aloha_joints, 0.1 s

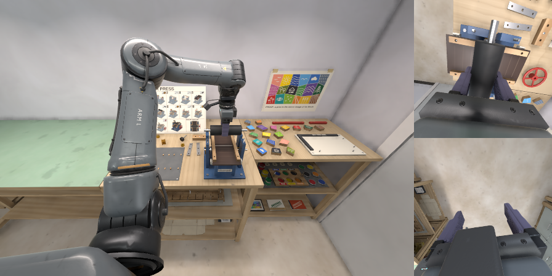R joints -18 139 35 110 -78 45 138, 420 -329 259, 0 0 -100, 0 -100 0, 94. L joints 1 137 -23 90 -68 47 83, 323 648 225, 0 0 -100, 11 99 0, 50. Torso joints 558. Base. Head 83 36. Camera 170 87 603, 10 80 -59, 99 -12 0
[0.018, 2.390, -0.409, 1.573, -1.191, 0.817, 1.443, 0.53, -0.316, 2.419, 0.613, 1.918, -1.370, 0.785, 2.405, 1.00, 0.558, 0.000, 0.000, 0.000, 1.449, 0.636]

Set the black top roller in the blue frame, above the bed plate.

[0.022, 2.392, -0.408, 1.576, -1.193, 0.818, 1.444, 0.42, -0.315, 2.418, 0.611, 1.917, -1.372, 0.784, 2.402, 1.00, 0.558, 0.001, 0.014, 0.000, 1.448, 0.637]
